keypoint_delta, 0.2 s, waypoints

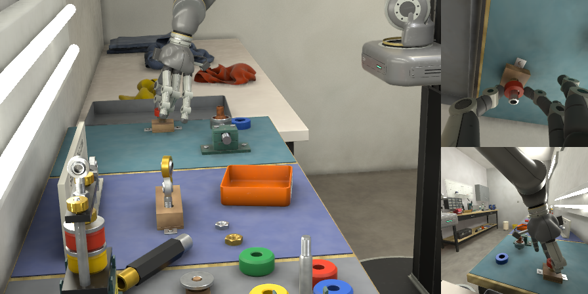R -172 483 1951, -29 94 -15, 39 -3 -92, 36, tips 0 -32 175, 30 94 177, 0 28 178, -30 94 177. Camera 1399, -1 29 96, 100 3 0

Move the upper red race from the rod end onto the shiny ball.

R500500500497501506502500494t500496500i500500500m500504500r500500500
